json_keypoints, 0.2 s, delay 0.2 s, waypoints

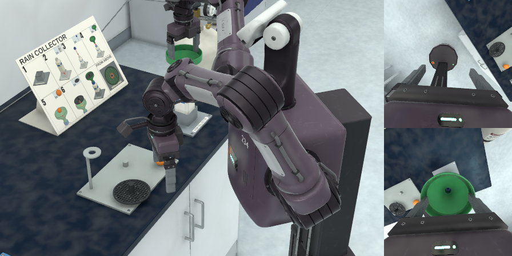R 43 -783 280, 1 0 -100, -90 -43 0, 99. L 302 -59 379, 0 0 -100, 0 -100 0, 110. Base. Camera 572 1089 1319, -23 -79 -57, -96 29 -1
{"right": {"points": [42.8, -782.7, 400.0, 97.2, -757.0, 280.3, -10.3, -808.9, 279.8]}, "left": {"points": [301.8, -58.9, 499.2, 301.5, -123.7, 379.1, 301.7, 6.3, 379.3]}, "base": [0.0, 0.0, 0.000]}

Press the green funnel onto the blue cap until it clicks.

{"right": {"points": [44.3, -784.3, 402.8, 99.7, -757.8, 282.8, -11.3, -811.0, 282.9]}, "left": {"points": [301.7, -62.0, 499.4, 301.5, -126.8, 379.3, 301.7, 3.2, 379.6]}, "base": [0.4, 0.1, 0.000]}
